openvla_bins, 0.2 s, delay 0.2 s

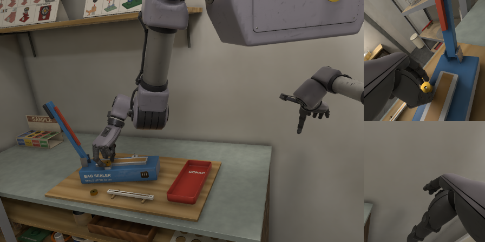R 470 4 1025, 10 76 64, 65 -54 53, 96, tips 15 -12 123, 26 105 124, 5 106 125, -16 106 122, -40 102 103. L -286 152 1031, 9 93 35, 66 -32 68, 26, tips 14 -26 124, 22 -66 126, 5 -67 125, -12 -43 56, -28 -40 51. Base. Camera 570, -9 -94 -34

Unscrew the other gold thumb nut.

128 128 128 128 128 128 255 128 128 128 128 128 128 128 128 128 128 128 128 128 128 128 129 128 128 135 206 157 88 129 127 128 128 128 128 128 128 128 128 129 131 128 129 130 128 128 128
